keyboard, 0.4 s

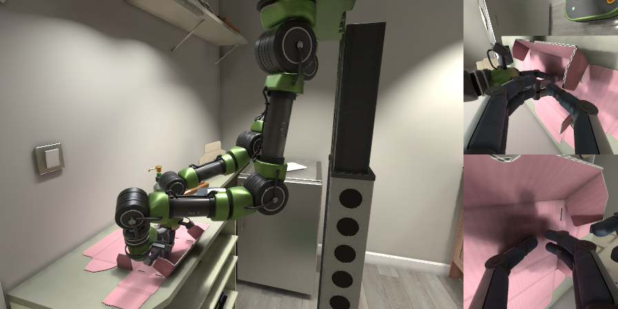R -234 516 759, -23 83 -51, -20 -55 -81, 11, tips 0 -13 145, 12 15 147, -12 15 147. L -219 447 705, 15 59 79, -28 80 -54, 15, tips 0 17 146, 12 -15 146, -12 -15 146. Base. Camera 540, 0 23 97, 100 0 0

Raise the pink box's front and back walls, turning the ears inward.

R> i1 j3 z25 thumb 0 -3 0 L> a83 r1 w20 x1 thumb 0 -2 -1
